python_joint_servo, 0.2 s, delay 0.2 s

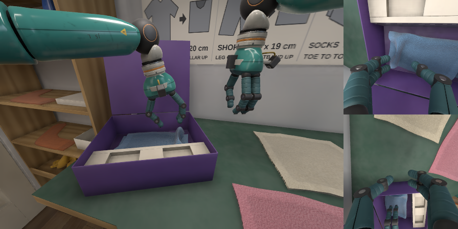R joints 85 52 -68 85 89 -90 -135, 525 -185 153, 0 0 -100, -100 -9 0, 31, tips 0 -25 145, 12 23 146, -12 23 146. L joints 78 28 -57 71 -102 82 151, 544 7 97, 4 -25 -97, -12 96 -25, 45, tips 0 32 145, 12 -30 146, -12 -30 146. Torso joints 481. Base. Head 0 24. Camera 200 0 271, 91 0 -41, 0 -100 0
right.servo_j([1.489, 0.906, -1.185, 1.475, 1.553, -1.579, -2.356])
right.gripper.move(0.031)
right.move_thumb(0.000, -0.025, 0.145)
right.move_index(0.012, 0.023, 0.146)
right.move_middle(-0.012, 0.023, 0.146)
left.servo_j([1.367, 0.496, -1.001, 1.240, -1.776, 1.433, 2.635])
left.gripper.move(0.045)
left.move_thumb(0.000, 0.032, 0.145)
left.move_index(0.012, -0.030, 0.146)
left.move_middle(-0.012, -0.030, 0.146)
torso.move(0.481)
base.move(0.000, 0.000, 0.000)
head.move(-0.001, 0.420)

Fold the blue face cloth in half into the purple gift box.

right.move_middle(-0.012, 0.024, 0.146)
left.servo_j([1.431, 0.486, -1.020, 1.227, -1.770, 1.517, 2.664])
left.move_thumb(0.000, 0.031, 0.145)
left.move_index(0.012, -0.031, 0.146)
